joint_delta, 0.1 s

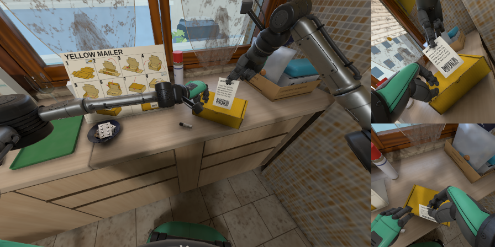R joints 77 32 -45 89 60 -96 78, 589 -108 193, -11 52 -85, 86 -38 -35, 0, tips 15 40 124, 24 51 125, 6 52 125, -10 43 56, -22 42 51. L joints 85 41 -89 107 27 -35 61, 578 -18 102, 41 -29 -86, -70 51 -51, 6, tips 15 -34 124, 24 -51 125, 6 -60 125, -10 -41 66, -22 -39 60. Torso joints 265. Base. Head 6 40. Camera 129 9 419, 69 8 -72, 11 -99 -1

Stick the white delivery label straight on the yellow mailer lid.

R521460505366539487448500t501511496i498495498m500495497r500500500l500500500 L503500497498507505495494t500496500i500500500m500505500r500500500l500500500 B500500500
